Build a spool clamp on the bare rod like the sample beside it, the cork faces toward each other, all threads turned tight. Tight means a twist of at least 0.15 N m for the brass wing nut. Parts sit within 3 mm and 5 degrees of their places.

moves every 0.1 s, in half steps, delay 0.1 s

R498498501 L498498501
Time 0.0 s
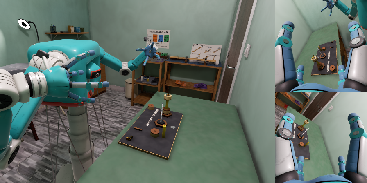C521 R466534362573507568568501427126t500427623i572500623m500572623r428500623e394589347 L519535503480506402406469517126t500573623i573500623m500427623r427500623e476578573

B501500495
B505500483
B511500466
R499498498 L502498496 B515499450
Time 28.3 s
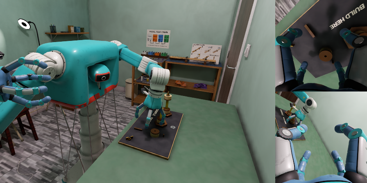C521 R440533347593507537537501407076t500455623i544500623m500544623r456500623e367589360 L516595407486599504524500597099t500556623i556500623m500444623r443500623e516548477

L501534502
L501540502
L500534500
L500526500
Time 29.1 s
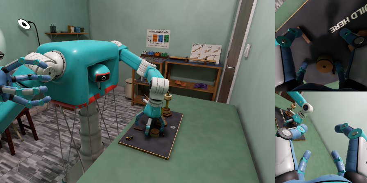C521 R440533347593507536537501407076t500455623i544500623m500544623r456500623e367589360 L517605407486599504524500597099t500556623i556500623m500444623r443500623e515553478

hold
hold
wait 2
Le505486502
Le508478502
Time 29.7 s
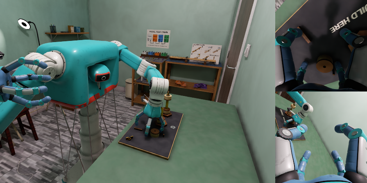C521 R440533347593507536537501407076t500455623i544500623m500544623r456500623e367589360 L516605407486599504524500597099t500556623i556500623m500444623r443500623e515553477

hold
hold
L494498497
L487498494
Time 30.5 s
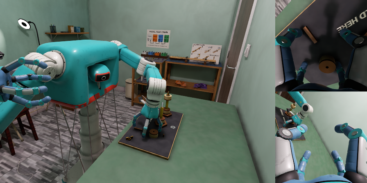C521 R440533347593507536536501407076t500455623i544500623m500544623r456500623e367589360 L513605405487599503524500597099t500556623i556500623m500444623r443500623e514550475

L498498501
hold
L500496500t500497500i498500500m500502500r502500500
L504476502496504498500t500489500i490500500m500510500r510500500
L506454506493510495500t500489500i489500500m500511500r511500500
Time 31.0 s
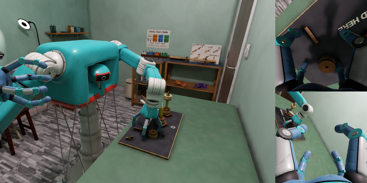C521 R440533347593507536537501407076t500455623i544500623m500544623r456500623e367589360 L513605405487599503524500597097t500555623i555500623m500445623r444500623e514550475

L506454503485524486500t500501500i499500500m500501500r501500500
L504470500477540476500t500499500i495500500m500505500r505500500
L502484499476550470500t500502500i497500500m500503500
L500490500476552465500t500498500r504500500
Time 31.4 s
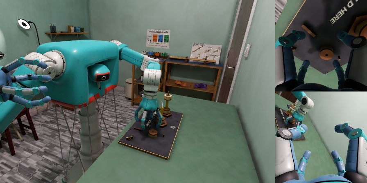C521 R440533347593507537537501407076t500455623i544500623m500544623r456500623e367589360 L515597405502599490550508586082t500549624i547500623m500453623r453500623e522547483

L499490498479552463500t500497500r503500500
L501490497483550461500t500496500
L501490497485550458500t500498499i495500499m500505499r505500499
L501490497486548455500i499500500m500501500r501500500
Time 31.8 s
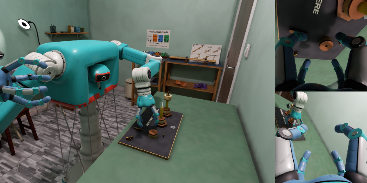C521 R440533347593507537537501407076t500455623i544500623m500544623r456500623e367589360 L516596404520594474577501564078t500546624i545500623m500455623r455500623e525545487

L501490497490546453500t500499500
L501490497493544451500m500498500r498500500
L501492497496542449500i501500500
L502492499498540448500
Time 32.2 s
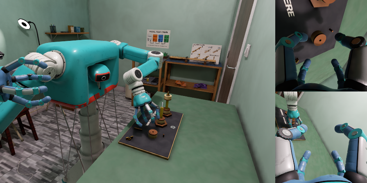C521 R440533347593507537537501407076t500455623i544500623m500544623r456500623e367589360 L516594403540581457590474535076t500545623i544500623m500456623r456500623e528542490

L500492500499532457500
L499494498500522468500
L499496498501512481500
L500496500500504491500
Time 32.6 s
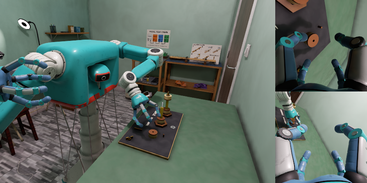C521 R440533347593507537537501407076t500455623i544500623m500544623r456500623e367589360 L517593402552567447584449517076t500545623i544500623m500455623r455500623e528538489

hold
L500498500
hold
L507510492501502502500e497500495
L517526481
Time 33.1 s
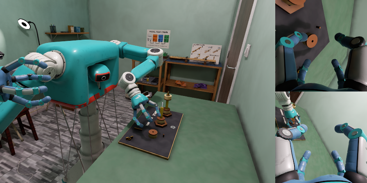C521 R440533347593507536537501407076t500455623i544500623m500544623r456500623e367589360 L517593402552566447583447516076t500545623i545500623m500455623r455500623e528538489

L523534476500502500500
L523534476
L519526480
L514518485
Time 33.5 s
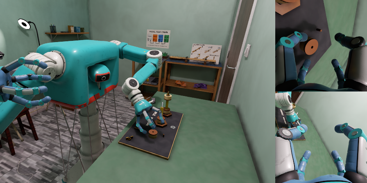C521 R440533347593507536536501407076t500455623i544500623m500544623r456500623e367589360 L522599397552567446584447515076t500545623i545500623m500455623r455500623e526541487

L508510491
hold
L498498501
hold
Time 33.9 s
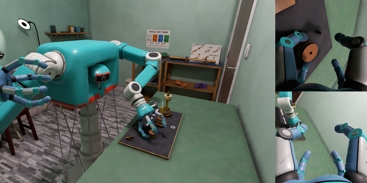C521 R440533347593507536537501407076t500455623i544500623m500544623r456500623e367589360 L524602395552567446584447515076t500545623i545500623m500455623r455500623e525544486

Lt500497500i497500500m500503500r503500500
Lt500489500i489500500m500511500r511500500
L500496500t500488500i488500500m500512500r512500500
L500494500t500488500i488500500m500512500r512500500
Lt500487500i488500500m500512500r512500500
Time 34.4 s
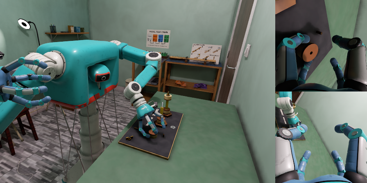C521 R440533347593507537537501407076t500455623i544500623m500544623r456500623e367589360 L524602395552567446584447515057t500534623i535500623m500464623r464500623e525543486

R517500518495494503500 L498494501t500488500i497500500m500503500r512500500
R542504538488488507500 L498494501t500494500i501500500m500499500r510500500
R568506558483482510500 L500494500t500496500i501500499m500499499r505500500
R582508571479478512500 L500494500t500498499i494500498m500506498r502500499
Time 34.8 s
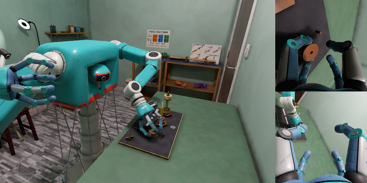C521 R444534351591511540541498409076t500455623i544500623m500544623r456500623e368588357 L523601395552567446584447515043t500523624i534500624m500466624r475500623e525543486

R588510579477474513500 L500474500t500494498i488500497m500512497r505500497
R589510580477474513500 L502448503498500501500t500493497i485500496m500514496r508500496e509466508
R590510582477472513500 L503420514487496510500m500513497e523456528
R590510582477472513500 L507404528475490521500
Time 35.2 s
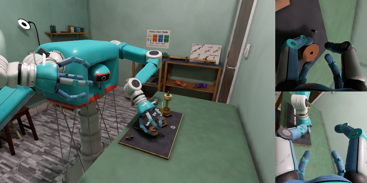C521 R462537367581526553557489419076t500455623i544500623m500544623r456500623e376580345 L524596395551566446584448515037t500518622i532500623m500468623r481500621e526540487

R590510582479472512500e591420433 L513412543463484532500
R591508579481472511500e608418443 L516430553455482542500
R589508576480470509500e620422457 L516444557451482548500
R585508573482472508500e633438475 L515450556454484549500e522578607
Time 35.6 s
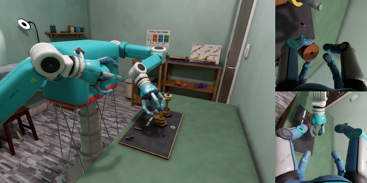C521 R482540384565542564574484435076t500455623i544500623m500544623r456500623e395563331 L526578403543562434590474534034t500515620i532500623m500468623r485500619e535537503

R586508575484472509500e649462496 L513450555457484550500e503610599
R590508578484470509500 L516450557459486553500e485620591
R594506580484466509500 L517446559459486558500e471618583
R592508581484466509500 L517448559461488561500e462606567
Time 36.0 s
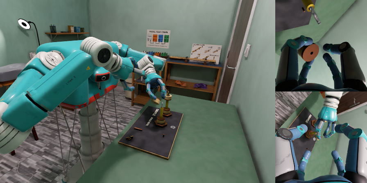C521 R501543400546554570588483455076t500455623i544500623m500544623r456500623e426553329 L529568415529552420586522545034t500515620i532500623m500468623r485500619e537556525

R580508572488472507500 L516450557464492562500e467574560
R563506559491478505500 L516448557467494563500e474544560
R537502537495486503500 L512454550472496555500e481524552
R513498515 L507462537479498544500
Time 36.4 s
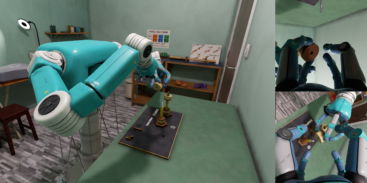C521 R518545416527563573596485477076t500455623i544500623m500544623r456500623e454550340 L533557427513539409561569538034t500515620i532500623m500468623r485500619e530573539

L503476521488500527500
R497498499500500500500
L499496503
hold
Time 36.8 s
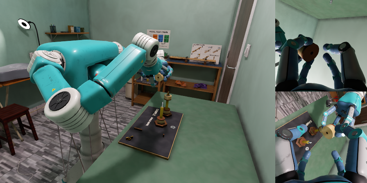C521 R520546417525564573597485480076t500455623i544500623m500544623r456500623e457549342 L534552433505532405544584531034t500515620i532500623m500468623r485500619e529575544

hold
hold
hold
L497498499
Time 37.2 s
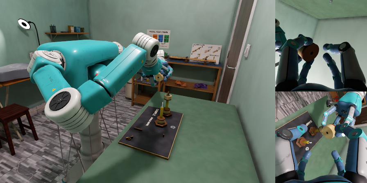C521 R520546418524564573597486480076t500455623i544500623m500544623r456500623e457549342 L534552433505532405544584531034t500515620i532500623m500468623r485500619e529575544

hold
hold
hold
hold
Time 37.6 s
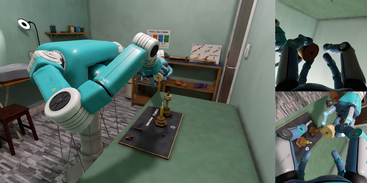C521 R520546418525564573597486480076t500455623i544500623m500544623r456500623e457549342 L534552432505532405544584531034t500515620i532500623m500468623r485500619e529575544

hold
hold
R498496501
hold
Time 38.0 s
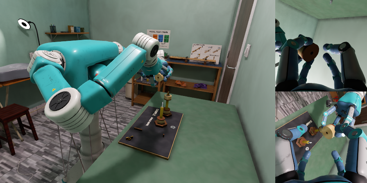C521 R520546418525564573597486480076t500455623i544500623m500544623r456500623e457549342 L534552432505532405544584531034t500515620i532500623m500468623r485500619e529575544

hold
hold
hold
hold
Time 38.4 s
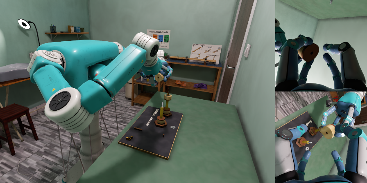C521 R520545418525564573597486480076t500455623i544500623m500544623r456500623e457549342 L534552432505532405544584531034t500515620i532500623m500468623r485500619e529575544

hold
hold
hold
hold
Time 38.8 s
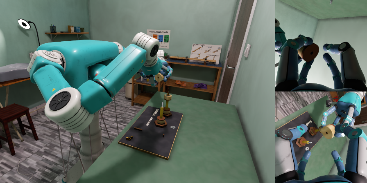C521 R520545418525564573597486480076t500455623i544500623m500544623r456500623e457549342 L534552432505532405544584531034t500515620i532500623m500468623r485500619e529575544

R505516513502492496500
R513536527506488494500
R514540536504490495500 L498498501
R510528538
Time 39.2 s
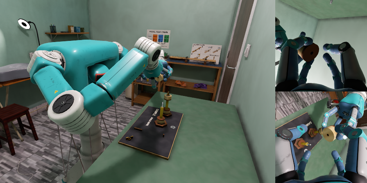C521 R521550420522562575597484484076t500455623i544500623m500544623r456500623e458553344 L534552432505532405544584531034t500515620i532500623m500468623r485500619e529575544

R506520531
R503514521
R501506511
hold
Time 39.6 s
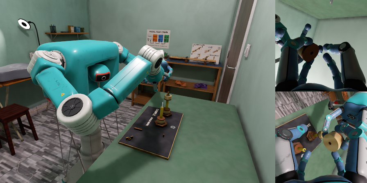C521 R523555427522561576598483486076t500455623i544500623m500544623r456500623e461556347 L534552433505532405544584531034t500515620i532500623m500468623r485500619e529575544

hold
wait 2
R498498501
Rt500508500i492500500m500492500r508500500
Rt500512500i488500500m500488500r512500500
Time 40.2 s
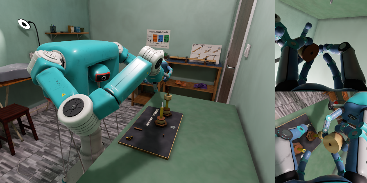C521 R523555427522561576598483486076t500455623i544500623m500544623r456500623e461556348 L534552432505532405544584531034t500515620i532500623m500468623r485500619e529575544

R499496503t500512500i488500500m500488500r512500500
R501494502t500513500i488500500m500488500r512500500
Rt500513500i491500500m500488500r512500500
Rt500509500i501500500m500501500r512500500
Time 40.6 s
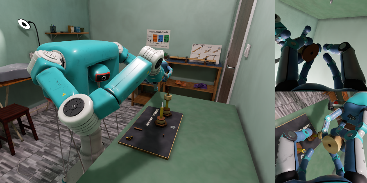C521 R524555427522561576598483486051t500469623i534500623m500533623r468500623e461556348 L534552432505532405544584531034t500515620i532500623m500468623r485500619e529575544

R498496501t500500499i494500498m500495498r502500499
R499496503t500501498i488500496m500489496r504500497
R501496502t500502497i486500495m500487495r504500496
Ri487500496m500487496
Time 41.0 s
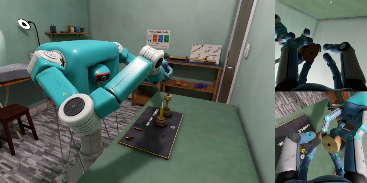C521 R524555427522561576598483486044t500475623i533500623m500532623r476500622e462556348 L534552432505532405544584531034t500515620i532500623m500468623r485500619e529575544

Rr503500499
R498496501m500488497r501500500
hold
hold
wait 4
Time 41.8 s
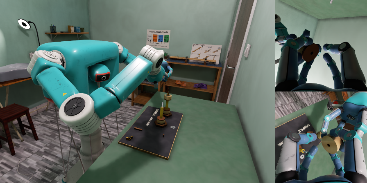C521 R524555428522561576598483486040t500478620i532500623m500531623r480500620e462556348 L534552432505532405544584531034t500515620i532500623m500468623r485500619e529575544

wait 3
Lt500501500r500500501
L500498500t500506501i493500498m500507498r494500502
Lt500519503i503500500m500497500r481500504
L501498502t500527503i512500500m500489500r473500503
L501498502t500523502i513500500m500488500r476500502
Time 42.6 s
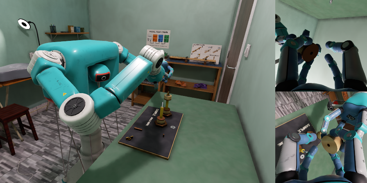C521 R524555428522561576598483486040t500478620i532500623m500532623r480500620e462556348 L534552432505532405544584531047t500526623i533500623m500466623r475500622e529575544

Lt500514500i511500500m500488499
L500498500i505500500m500494500
L500498504m500498500
L499490526m500501500
